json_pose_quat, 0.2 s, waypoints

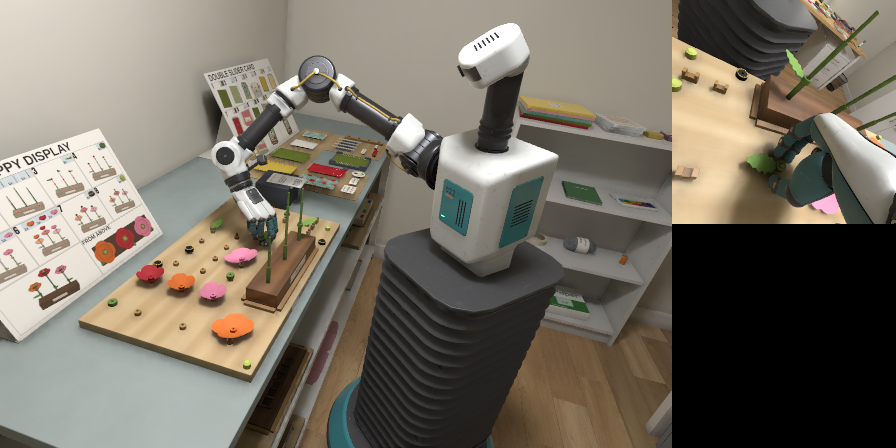R 422 -323 41, 0 0 -100, -40 92 0, 22, tips 15 28 124, 24 65 125, 6 65 126, -10 40 66, -21 39 59. Base. Camera 781 533 618, -49 -72 -49, -85 51 11
{"arm": {"position": [0.422, -0.323, 0.041], "rotation": [0.002, 0.204, -0.979, -0.001], "gripper": 0.022, "thumb": [0.015, 0.028, 0.124], "index": [0.024, 0.065, 0.125], "middle": [0.006, 0.065, 0.126], "ring": [-0.010, 0.040, 0.066], "little": [-0.021, 0.039, 0.059]}, "base": [0.000, 0.000, 0.000]}

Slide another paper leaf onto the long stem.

{"arm": {"rotation": [0.001, 0.203, -0.979, 0.000], "gripper": 0.020, "thumb": [0.015, 0.031, 0.124], "index": [0.024, 0.063, 0.125], "middle": [0.006, 0.063, 0.126], "ring": [-0.010, 0.040, 0.065], "little": [-0.022, 0.039, 0.059]}}
